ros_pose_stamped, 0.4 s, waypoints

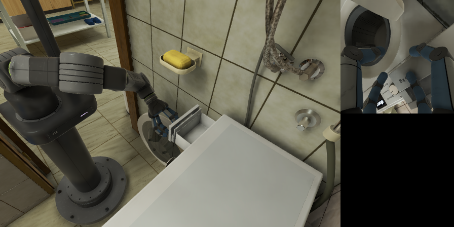R 448 312 726, 81 -12 -57, 56 -8 82, 62, tips 0 -40 146, 40 0 146, 0 37 146, -40 0 146. Camera 734 -118 1362, -39 57 -72, 80 59 3
pose: {position: {x: 0.4478, y: 0.3123, z: 0.7256}, orientation: {x: 0.671, y: 0.578, z: 0.302, w: 0.353}}
gripper: {position: 0.0617}
thumb: {thumb_x: 0.0000, thumb_y: -0.0403, thumb_z: 0.1462}
index: {index_x: 0.0403, index_y: 0.0000, index_z: 0.1464}
middle: {middle_x: -0.0002, middle_y: 0.0373, middle_z: 0.1456}
ring: {ring_x: -0.0402, ring_y: 0.0000, ring_z: 0.1463}

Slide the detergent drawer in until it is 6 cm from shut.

pose: {position: {x: 0.5043, y: 0.3042, z: 0.7217}, orientation: {x: 0.644, y: 0.555, z: 0.342, w: 0.400}}
gripper: {position: 0.0680}
thumb: {thumb_x: 0.0000, thumb_y: -0.0412, thumb_z: 0.1459}
index: {index_x: 0.0410, index_y: 0.0000, index_z: 0.1467}
middle: {middle_x: 0.0002, middle_y: 0.0440, middle_z: 0.1476}
ring: {ring_x: -0.0405, ring_y: 0.0000, ring_z: 0.1464}
